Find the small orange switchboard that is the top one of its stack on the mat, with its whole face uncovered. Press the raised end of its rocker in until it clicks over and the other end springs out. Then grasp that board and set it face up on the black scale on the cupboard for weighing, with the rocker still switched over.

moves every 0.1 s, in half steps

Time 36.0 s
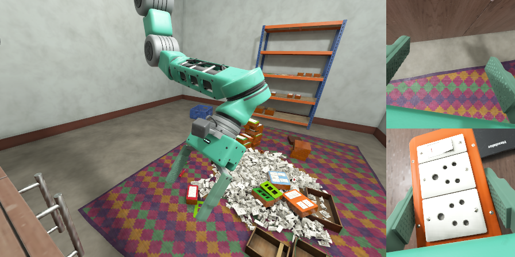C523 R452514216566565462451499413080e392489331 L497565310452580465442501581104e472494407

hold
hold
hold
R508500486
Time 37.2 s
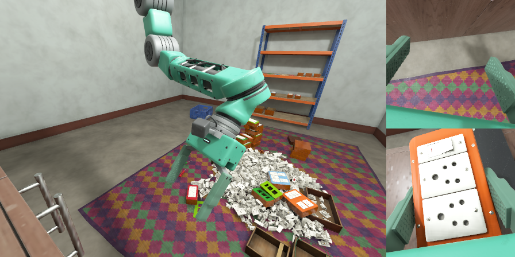C523 R472519184568565465455500411080e401487298 L497565311452580465441501581104e472494407

R551514415500496500500
R539518436
R526524454
R516536474
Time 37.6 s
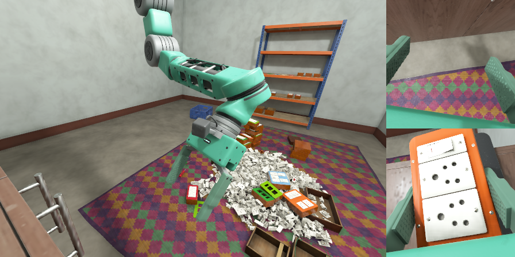C523 R480523171568565467456500410080e406482283 L497564310452580465441501581104e472494407

R510540485
R505540493
R501532496
R498520499
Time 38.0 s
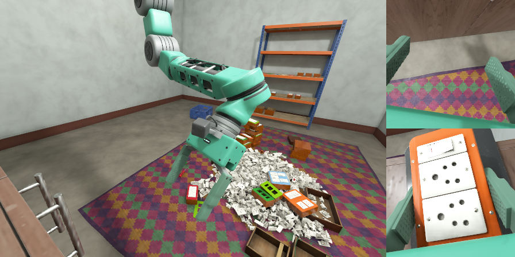C523 R481531170568565467456500410080e407481280 L497565310452580465442501581104e472494407

hold
hold
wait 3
R501502498
R501506498
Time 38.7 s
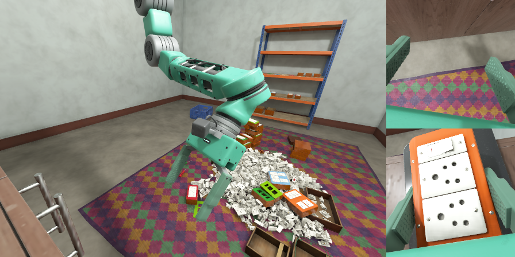C523 R481531170568565466456500410080e407481280 L497565311452580465442501581104e472494407

R500508500
R500508500
R500508500
R500506500
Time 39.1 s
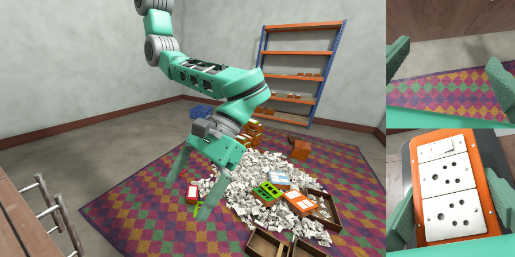C523 R481533169568565466456500410080e408481280 L497565311452580465442501581104e472494407

R500508500
R500508500
R500500500
hold
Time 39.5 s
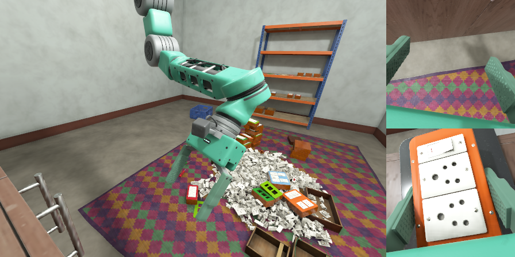C523 R481534169568565466456500410080e408481280 L497565310452580465442501581104e472494407

hold
hold
hold
hold
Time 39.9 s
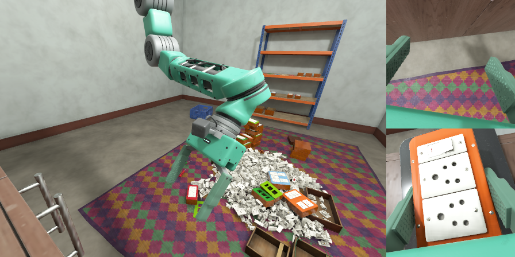C523 R481534169568565467456500410080e408481280 L497565310452580465442501581104e472494407

R500498500498500499524
R500500500
R500500500500498500500
hold
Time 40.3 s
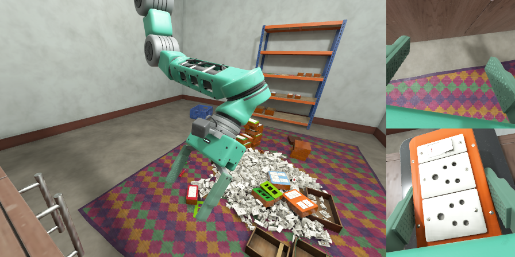C523 R481534169568565466456499410080e408481280 L497565311452580465442501581104e472494407

R500500500
hold
hold
hold
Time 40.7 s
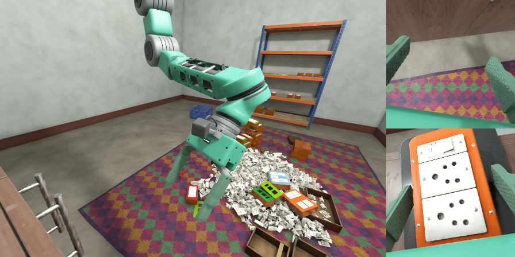C523 R481534170568565467457500410104e408481279 L497565310452580465442501581104e472494407

hold
R497492501
R492478504
R485460507
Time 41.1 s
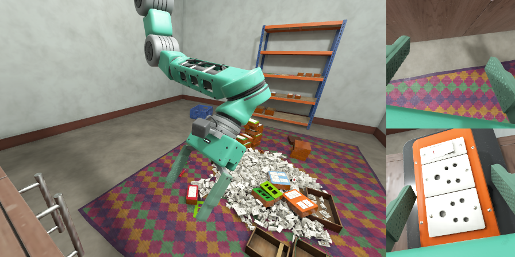C523 R480531170568565467457500410104e407481280 L497565310452580465442501581104e472494407

R479444511
R471438519
R466438528
R456444543
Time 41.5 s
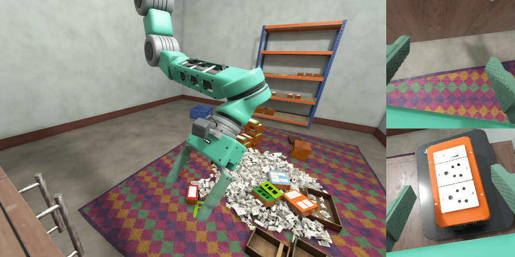C523 R473518175568565467456499410104e404483285 L497565310452580465442501581104e473494407

R450450560500500500500
R444456571
R443458573
R452464559
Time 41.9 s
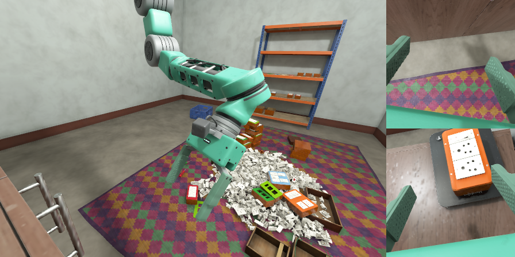C523 R462509189568565466456499410104e399486299 L497565311452580465442501581104e473494407

R467474541
R483488522
R495496509
hold
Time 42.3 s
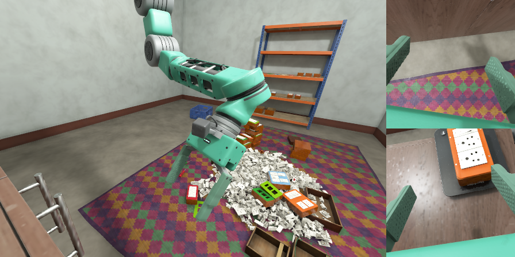C523 R459506193568565466456499410104e397487304 L497565310452580465442501581104e472494407

R500500500
hold
hold
hold
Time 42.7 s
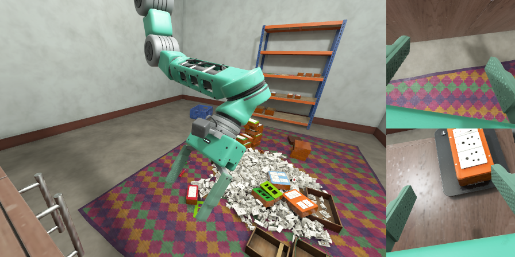C523 R459506193568565467456499410104e397487304 L497565310452580465442501581104e472494407

hold
hold
hold
hold
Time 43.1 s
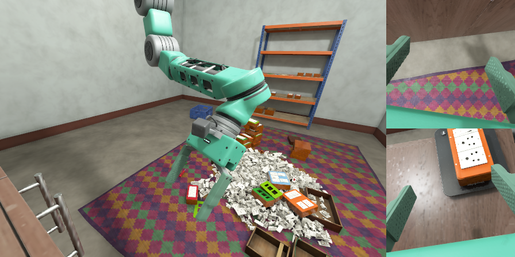C523 R459506193568565467456499410104e397487304 L497565310452580465442501581104e472494407

done
